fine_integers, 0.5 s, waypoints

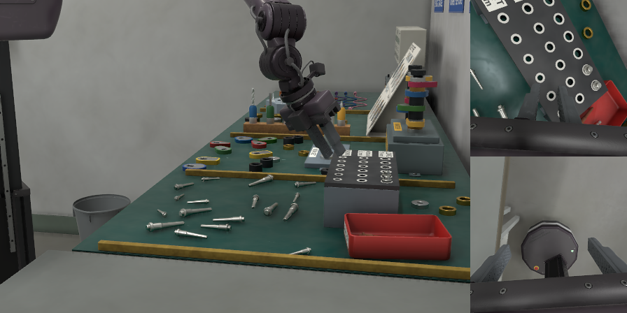R 403 -215 1004, 0 0 -100, -41 -91 0, 110. L 438 566 1040, 20 49 -85, 95 13 29, 25. Base. Camera 1348 -226 1311, -83 51 -23, 53 85 -1
40317,-21512,100395,30681,-6656,-43,11000,43803,56607,104036,-18158,-22348,-7791,2464,0,0,0

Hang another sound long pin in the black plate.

40369,-21532,100372,30680,-6655,-48,11000,38196,52469,97398,-16056,-28001,-2103,2464,1,11,-4
